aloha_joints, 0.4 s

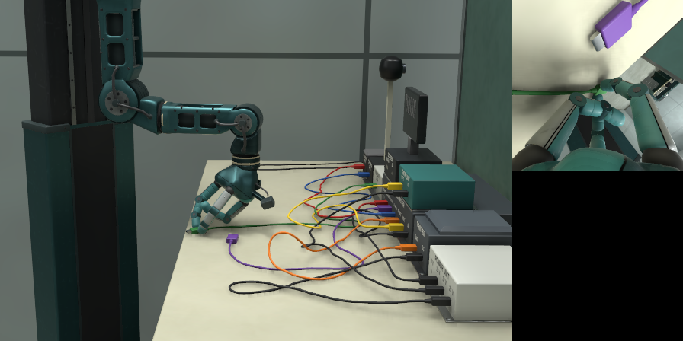R joints -36 -7 97 0 -90 148, 250 61 9, -23 -60 -77, -29 -71 64, 24, tips 0 29 107, 12 7 150, -16 9 152. Torso joints 825. Base. Camera 1367 -895 480, -69 69 -23, 70 71 1
[-0.633, -0.130, 1.699, -0.006, -1.565, 2.586, 0.17, 0.000, 0.029, 0.107, 0.012, 0.007, 0.150, -0.016, 0.009, 0.152, 0.825, 0.000, 0.000, 0.000]

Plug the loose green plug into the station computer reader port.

[-0.633, -0.131, 1.717, -0.005, -1.581, 2.586, 0.06, 0.000, 0.030, 0.107, -0.002, -0.002, 0.142, -0.001, 0.000, 0.143, 0.825, 0.000, 0.000, 0.000]
